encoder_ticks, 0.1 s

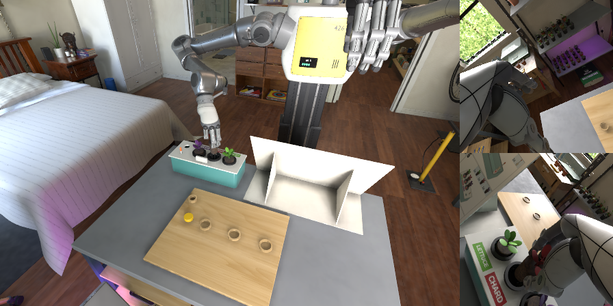R joints -16 75 -12 140 43 -49 28, 420 -373 169, 0 0 -100, 90 43 0, 33, tips 14 24 134, 26 73 136, 7 74 135, -11 47 60. L joints 103 35 -62 94 71 -97 78, 674 -35 574, 0 0 -100, -100 0 0, 104, tips 9 10 133, 25 -112 135, 6 -113 135, -11 -113 131. Torso joints 917. Base. Camera 1154 -155 681, -78 -16 -60, -21 98 0
1863,2902,1907,3639,2532,1487,2368,33,14,24,134,26,73,136,7,74,135,-11,47,60,3220,2443,1338,3119,2860,946,2939,104,9,10,133,25,-112,135,6,-113,135,-11,-113,131,917,0,0,2048

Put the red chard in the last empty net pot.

1865,2895,1899,3634,2525,1486,2365,18,13,39,131,24,63,134,6,66,133,-11,47,60,3220,2444,1338,3121,2860,945,2940,104,9,10,133,25,-112,135,6,-113,135,-11,-113,131,917,0,0,2048
